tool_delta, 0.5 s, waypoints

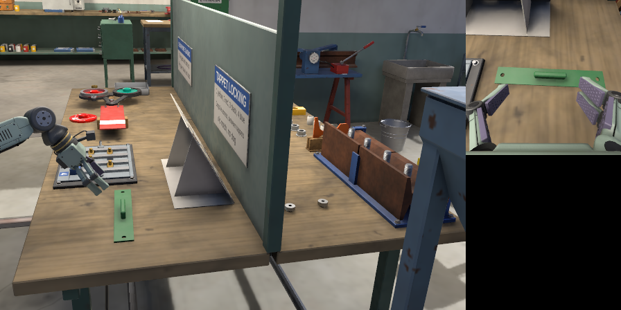R -366 569 1233, 59 79 17, 27 0 -96, 112. Base. Camera 675, 1 36 93, 100 -3 0

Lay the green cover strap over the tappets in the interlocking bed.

R493517512499500501500
